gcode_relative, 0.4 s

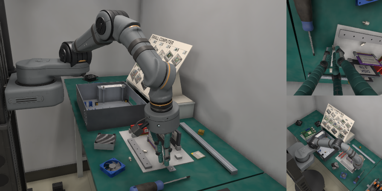R 432 -440 33, 18 6 -98, -79 60 -11, 12. Base. Camera 104 -1002 491, 37 86 -35, 93 -37 5

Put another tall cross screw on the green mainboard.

G91 G1 X-7.4 Y38.6 Z36.5 A-5.6 B0.1 C-20.6 S9.4
